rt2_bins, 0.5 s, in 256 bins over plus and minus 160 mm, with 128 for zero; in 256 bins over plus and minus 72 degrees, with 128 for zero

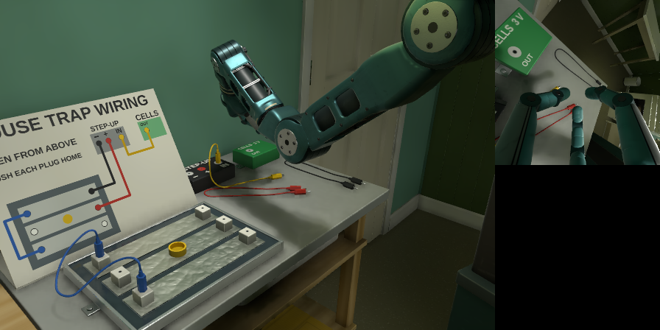R 603 -51 150, -10 -68 -73, -89 -26 37, 29, tips 0 -23 152, 20 12 152, -20 12 152. Camera -305 535 510, 80 -46 -40, -50 -87 0

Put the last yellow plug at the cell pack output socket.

0 126 126 128 133 126 122 203 128 128 128 128 128 128 128 128 128
